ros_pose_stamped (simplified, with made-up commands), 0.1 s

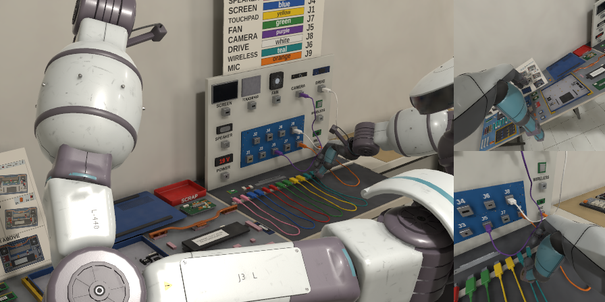R 935 -501 26, 42 39 -82, 68 -73 1, 25, tips 24 27 134, 25 90 135, 9 54 93. L 608 461 483, 0 0 -100, -100 0 0, 119, tips 21 14 152, 30 -130 154, 6 -130 154. Base. Camera -397 959 887, 72 -58 -38, -63 -78 1
right_pose: {position: {x: 0.9351, y: -0.5011, z: 0.0261}, orientation: {x: -0.886, y: -0.352, z: -0.281, w: 0.105}}
right_gripper: {position: 0.0246}
right_thumb: {thumb_x: 0.0241, thumb_y: 0.0270, thumb_z: 0.1337}
right_index: {index_x: 0.0251, index_y: 0.0899, index_z: 0.1351}
right_middle: {middle_x: 0.0088, middle_y: 0.0541, middle_z: 0.0929}
left_pose: {position: {x: 0.6084, y: 0.4605, z: 0.4826}, orientation: {x: -0.707, y: 0.707, z: 0.000, w: 0.000}}
left_gripper: {position: 0.1190}
left_thumb: {thumb_x: 0.0215, thumb_y: 0.0137, thumb_z: 0.1519}
left_index: {index_x: 0.0299, index_y: -0.1297, index_z: 0.1536}
left_middle: {middle_x: 0.0058, middle_y: -0.1302, middle_z: 0.1545}
base: {forward: 0.0000, left: 0.0000, turn_left: 0.000}

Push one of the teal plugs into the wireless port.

right_pose: {position: {x: 0.9408, y: -0.5007, z: 0.0190}, orientation: {x: -0.887, y: -0.350, z: -0.282, w: 0.105}}
right_gripper: {position: 0.0253}
right_thumb: {thumb_x: 0.0242, thumb_y: 0.0269, thumb_z: 0.1336}
right_index: {index_x: 0.0251, index_y: 0.0900, index_z: 0.1351}
right_middle: {middle_x: 0.0088, middle_y: 0.0540, middle_z: 0.0930}
left_pose: {position: {x: 0.6089, y: 0.4607, z: 0.4822}, orientation: {x: -0.707, y: 0.707, z: 0.000, w: 0.000}}
base: {forward: 0.0001, left: 0.0000, turn_left: 0.000}
